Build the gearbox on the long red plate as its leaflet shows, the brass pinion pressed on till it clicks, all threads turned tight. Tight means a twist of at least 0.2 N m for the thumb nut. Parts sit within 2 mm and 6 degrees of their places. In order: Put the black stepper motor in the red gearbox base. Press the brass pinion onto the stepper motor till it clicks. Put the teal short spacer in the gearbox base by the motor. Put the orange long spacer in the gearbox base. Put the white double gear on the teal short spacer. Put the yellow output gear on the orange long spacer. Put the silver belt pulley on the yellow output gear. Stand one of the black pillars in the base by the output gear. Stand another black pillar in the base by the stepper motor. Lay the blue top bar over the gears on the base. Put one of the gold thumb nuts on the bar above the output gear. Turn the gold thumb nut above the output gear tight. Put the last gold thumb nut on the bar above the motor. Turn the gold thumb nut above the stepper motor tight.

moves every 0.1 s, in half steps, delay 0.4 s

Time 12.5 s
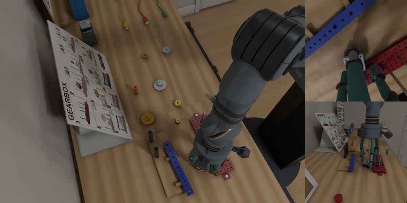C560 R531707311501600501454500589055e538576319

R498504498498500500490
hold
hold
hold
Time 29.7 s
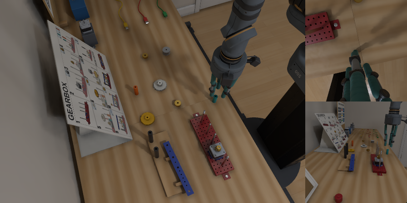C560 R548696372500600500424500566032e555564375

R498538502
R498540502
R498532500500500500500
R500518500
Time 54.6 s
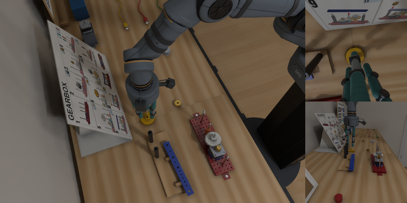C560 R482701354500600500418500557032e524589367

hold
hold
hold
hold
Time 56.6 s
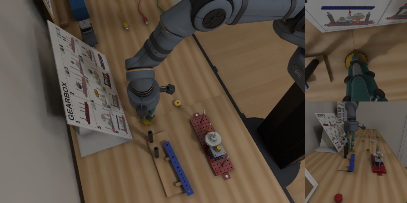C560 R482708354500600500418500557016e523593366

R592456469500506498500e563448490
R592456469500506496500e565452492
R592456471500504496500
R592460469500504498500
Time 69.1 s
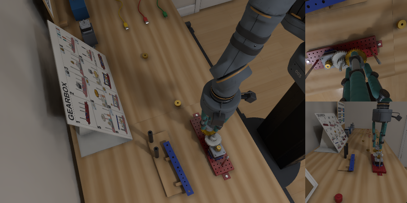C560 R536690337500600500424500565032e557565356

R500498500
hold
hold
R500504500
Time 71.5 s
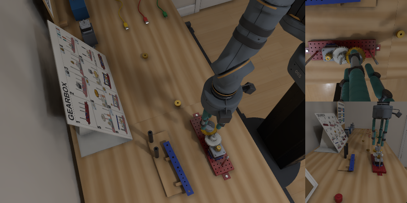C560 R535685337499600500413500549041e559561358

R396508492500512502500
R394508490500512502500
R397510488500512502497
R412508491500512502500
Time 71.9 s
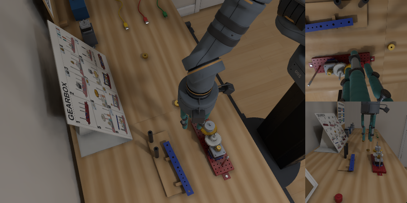C560 R517681335501600500417501555035e549565358

R436504494502508504500
R466502496
hold
R498500500500500502500
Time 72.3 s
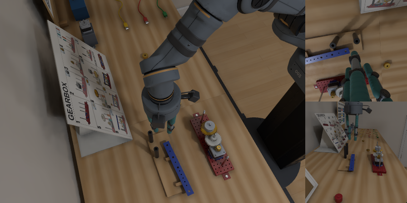C560 R494683332501600500422501563032e535574355

hold
hold
R502514500
R502530500
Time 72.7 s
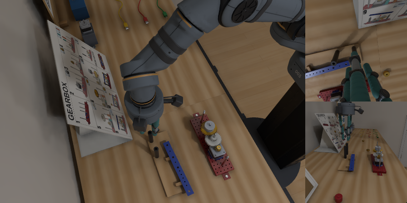C560 R485683331500600501424500566032e530578353

R502542500
R502544500
R502536500
R500524500
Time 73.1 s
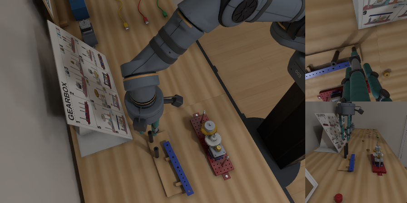C560 R486685331500600501425500566032e529580352

R500512500
hold
hold
hold
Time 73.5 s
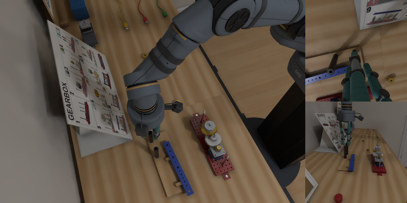C560 R486694331500600501424500566032e527584351

R500500500498500500468
hold
R500500502500500500500
hold
hold
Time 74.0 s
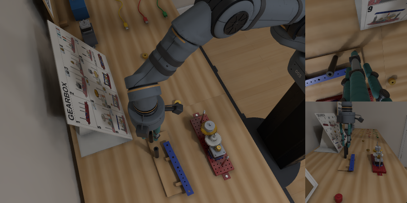C560 R486695331500600501424500566032e527584351

hold
hold
hold
R498490498
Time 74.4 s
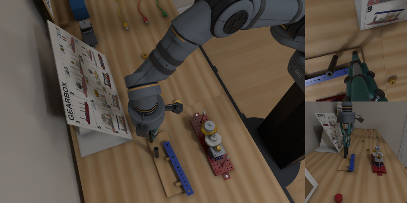C560 R486695332500600500425500566016e527584352

R498478500
R500466500
R506458502
R531446510
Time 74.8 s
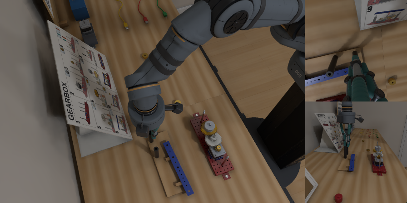C560 R486695332500600500425500566015e527584352

R559438522
R582446529e568440536
R596458534
R598464534
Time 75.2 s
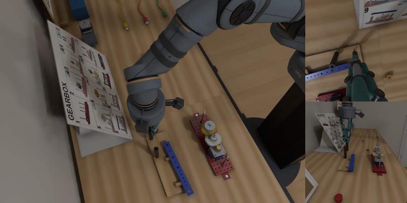C560 R487686332500600500424500565015e529580352

R598464534
R600466534
R598466534
R582470529
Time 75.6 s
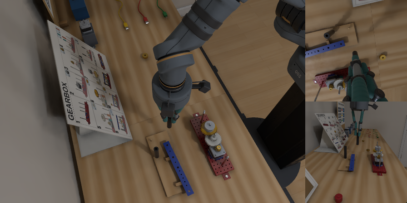C560 R507674339498600500424499566015e548563362

R561478522
R533490510
R512498503
hold
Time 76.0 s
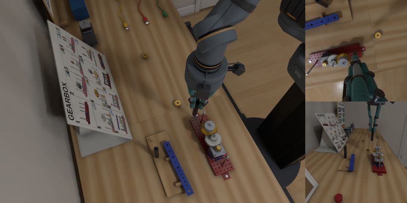C560 R526668346498600500424499565015e561555368

hold
hold
R500510502
R498520502
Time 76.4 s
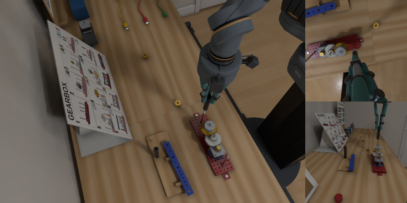C560 R532666348500600500424500566015e567551372

R500522500
R500522498498500502500
R502530500
R500542500
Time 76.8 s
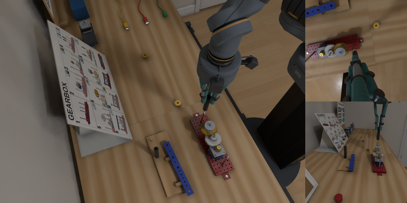C560 R532668348500600500424500566015e566552371

R498562500
R500576500e463544478
R500572500e467544480
R502560500e469540480
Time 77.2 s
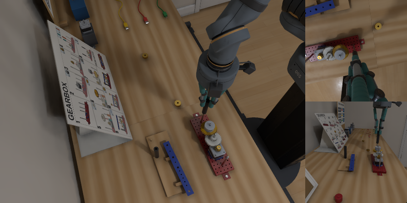C560 R532675348500600499425500566015e562555369

R500544500e477532487
R500528500e488522493
R500512500
hold
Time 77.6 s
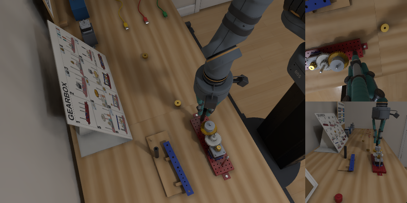C560 R532690348500600500425500566015e554565364

hold
R500502500500500498511
hold
hold
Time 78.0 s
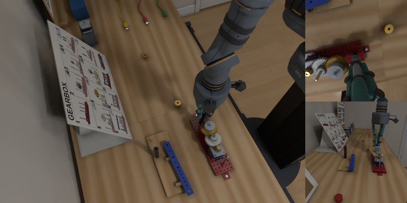C560 R532694348499600499425500566015e553567363

hold
hold
hold
R500486500
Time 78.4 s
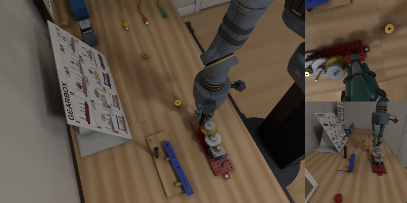C560 R532694348500600499425501566026e552567363

R500470500
R500454500
R496446498
R473444480502500500500
R446450461502500500503
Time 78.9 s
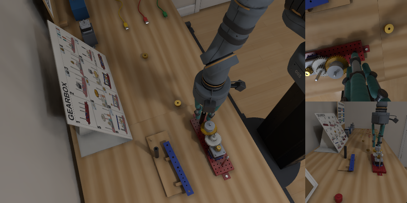C560 R532693348500600499425501566026e553566363

R425476445
R414500437
R410514434
R410516434
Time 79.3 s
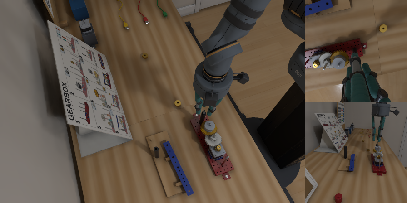C560 R528680346499600499425500566026e557559365

R412516435
R414514437500500502503
R425512445e456546459
R442510458e468542470
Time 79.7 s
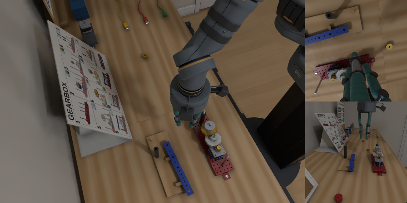C560 R512679334501600500425501566029e547565357

R469506478500500504500
hold
hold
hold
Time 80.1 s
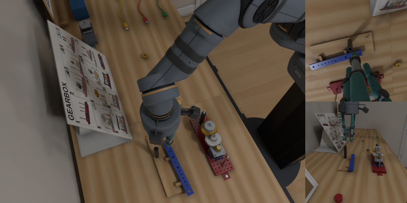C560 R493683319501600500425501566032e533577345

hold
hold
R500514500
R500530500
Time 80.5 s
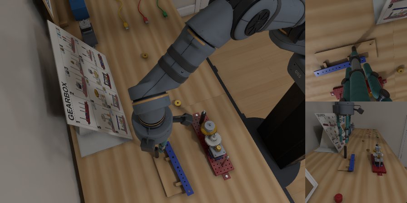C560 R490683317500600500425500566032e532578344

R500542500
R502544500
R502536500
R500524500
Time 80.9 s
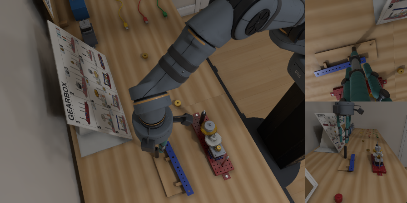C560 R491685317500600500425500566032e532580344

R500512500
hold
hold
R500500500
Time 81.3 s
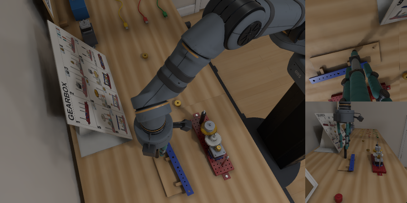C560 R491693317500600500425500566032e530584342

R500500500500500500468
hold
R500500500
hold
hold
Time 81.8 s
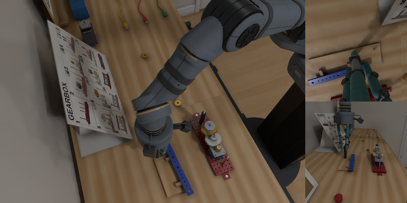C560 R491695317500600500425500566032e530585342

hold
hold
hold
hold
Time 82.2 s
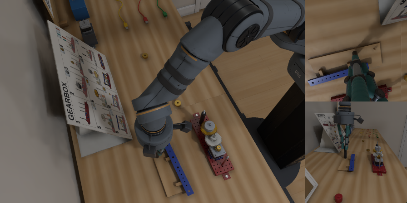C560 R491695317500600500425500566016e530585342

hold
R500490500
R500478500
R500466500
R504458498
R528448494
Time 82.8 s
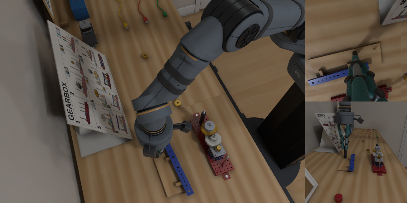C560 R491695317500600500425500566015e530585342

R557444489
R579452487
R591464485
R595470484
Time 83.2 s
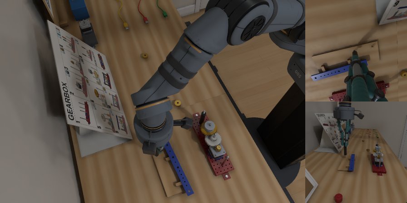C560 R492686317499600500425500566015e534577344

R595472484
R595472484
R595470484
R595470484
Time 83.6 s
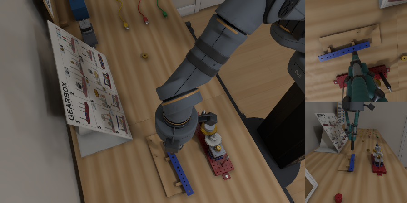C560 R507677315498600500425499566015e544568345

R591472483
R577478487e543482511
R559484490
R530490496
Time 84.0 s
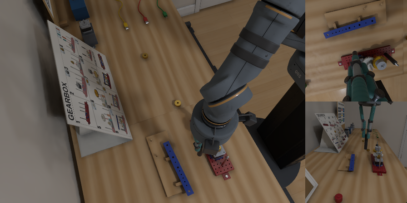C560 R530670311498600500425499566015e561557346

hold
hold
R500502498
hold
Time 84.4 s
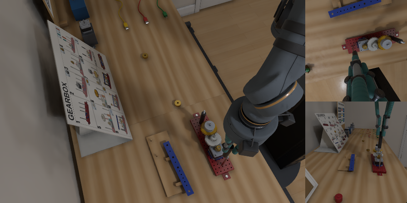C560 R545665309499600500425499566015e568554348

hold
R500510502
R502520502
R502522500
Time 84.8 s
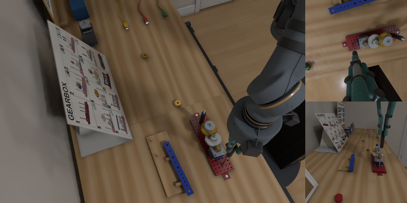C560 R545665309500600500425500566015e568554348

R502522500
R500530500
R500542500
R500562500
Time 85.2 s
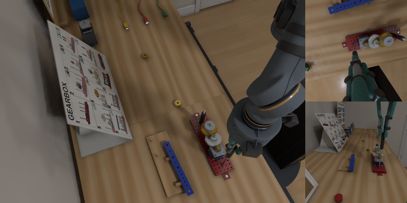C560 R546668309500600500425500566015e568555347

R500576500
R500572500
R500562500
R500544500
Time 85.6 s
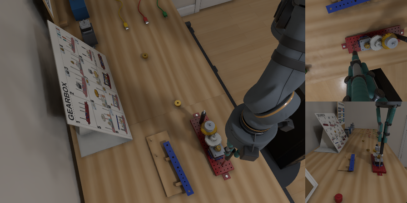C560 R546675309500600500425500566015e566558343

R500526500
R500512500e502510502
hold
hold
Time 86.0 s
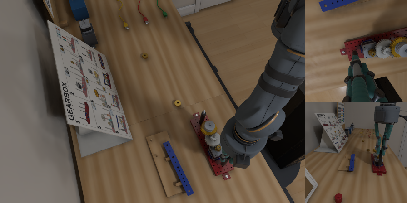C560 R546690308500600500425500566015e561567336

hold
R500500500500500500511
hold
hold
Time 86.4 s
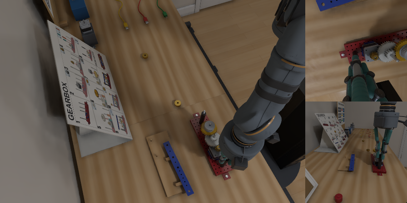C560 R546694309500600500425500566015e561570335

hold
hold
hold
R500488500
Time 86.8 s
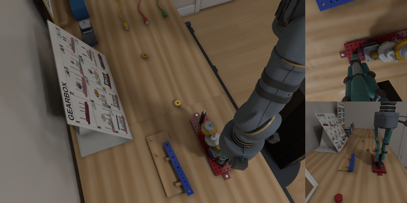C560 R546694309500600500425500566023e561570335

R500472500
R500456500
R496448500500500500505
R472450498500498500500
R444460499502498500513
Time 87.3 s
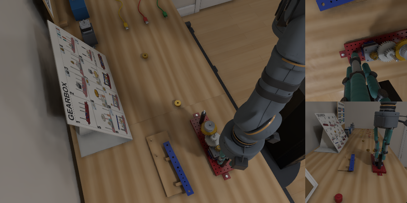C560 R546693309500600500425500566026e561569336

R424488497502496500500
R416516497500496500512
R418538497500496500500
R422550499500496500511
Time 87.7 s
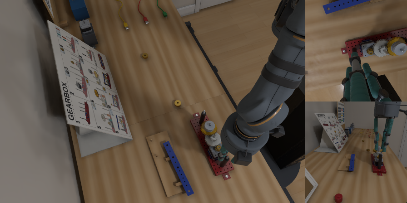C560 R542681308499600499424500565033e561562341

R428558498500496502500
R434558498500496502508
R446550499500496502500
R460538500
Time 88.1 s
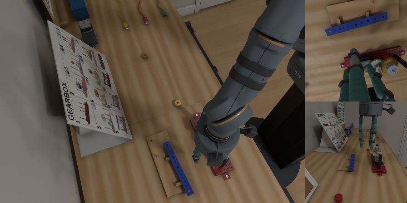C560 R524685308500600500422500563048e549570338

R480520499
R494506500498498502500
hold
R500500502500500502500
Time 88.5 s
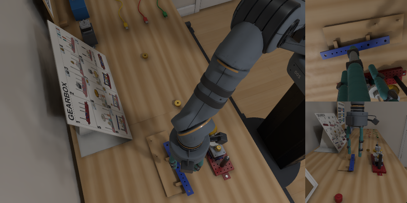C560 R512695307501600500421501561059e540579335

hold
hold
R502518500
R502536500
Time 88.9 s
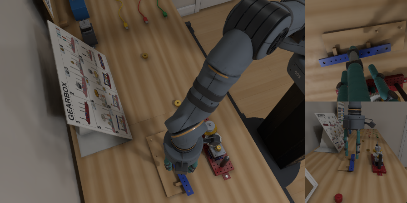C560 R510698307500600500420500560059e539581335

R500540498
R498532498
R500518500
hold
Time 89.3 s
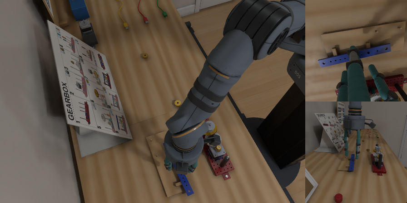C560 R510701307500600500420500560059e538584333

hold
hold
R500500500500500500460
R500500500500500500460
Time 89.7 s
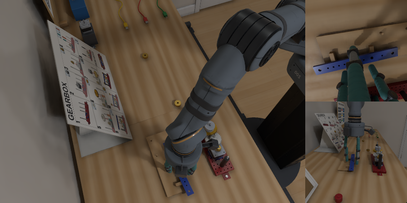C560 R510706307500600500420500560059e537587332

R500500500500500500460
R500500500500500500460
R500500500500500500460
R500500500500500500465
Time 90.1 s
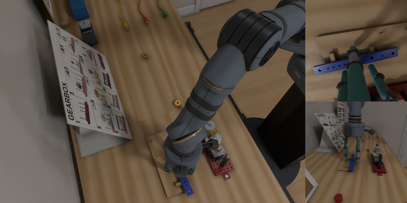C560 R510706307500600500420500560054e537587332

hold
hold
hold
hold
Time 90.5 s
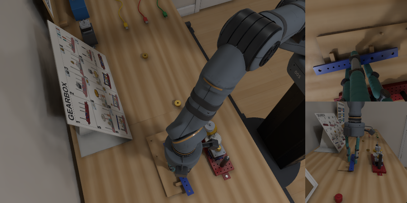C560 R510706307500600500420500560034e537587332

R500484500e506492506
R500468500e511482513
R500448500
R504436502
R513426509502502498500
R527422518
